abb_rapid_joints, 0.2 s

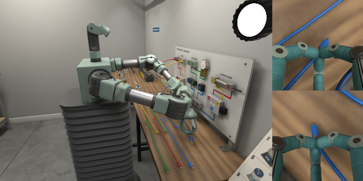R joints 77 32 -91 92 116 -137 22, 521 -273 47, 0 -47 -88, 1 88 -47, 2, tips 0 -10 135, 10 1 131, -7 0 131. L joints 95 -1 -124 73 132 -105 19, 521 80 48, -4 47 -88, -9 88 47, 1, tips 0 9 134, 8 -2 131, -8 -2 131. Torso joints 399. Base. Camera 95 -955 610, 16 92 -35, 98 -18 -4
T_ROB_R: MoveAbsJ [77.0,32.2,-90.8,92.2,116.3,-136.9,21.6], vmax, fine, tool0;
T_ROB_R: g_MoveTo 1.9;
T_ROB_R: Set_thumb [0.0,-10.0,134.6];
T_ROB_R: Set_index [9.5,1.0,131.1];
T_ROB_R: Set_middle [-7.2,-0.2,130.8];
T_ROB_L: MoveAbsJ [95.3,-1.0,-123.7,72.6,131.8,-105.0,18.6], vmax, fine, tool0;
T_ROB_L: g_MoveTo 0.7;
T_ROB_L: Set_thumb [0.0,9.3,133.9];
T_ROB_L: Set_index [7.6,-1.8,131.3];
T_ROB_L: Set_middle [-7.8,-1.9,131.2];
Set_torso [398.6];
Set_base [0.0,0.0,0.0];

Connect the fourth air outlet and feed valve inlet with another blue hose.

T_ROB_R: MoveAbsJ [77.7,32.1,-91.1,92.3,117.1,-137.1,21.9], vmax, fine, tool0;
T_ROB_R: g_MoveTo 19.6;
T_ROB_R: Set_thumb [0.0,11.0,114.1];
T_ROB_R: Set_index [-17.2,-9.9,105.4];
T_ROB_R: Set_middle [19.5,-11.4,104.9];
T_ROB_L: MoveAbsJ [95.8,-1.0,-123.6,72.6,132.5,-105.5,18.5], vmax, fine, tool0;
T_ROB_L: g_MoveTo 18.9;
T_ROB_L: Set_thumb [0.0,-11.3,113.9];
T_ROB_L: Set_index [-17.8,10.1,104.2];
T_ROB_L: Set_middle [17.9,10.6,104.6];
Set_base [0.1,-0.1,0.0];
